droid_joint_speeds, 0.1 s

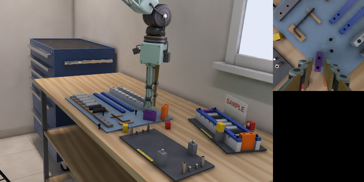R joints 7 72 52 0 56 46, 1071 -122 88, 0 0 -100, 80 60 0, 30. Torso joints 264. Base. Camera 421 -951 429, 55 79 -27, 83 -56 6

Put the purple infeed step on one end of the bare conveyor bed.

[0.00, 0.12, -0.07, 0.00, -0.05, 0.00, 0.83, 0.000, 0.000, 0.000, 0.00]
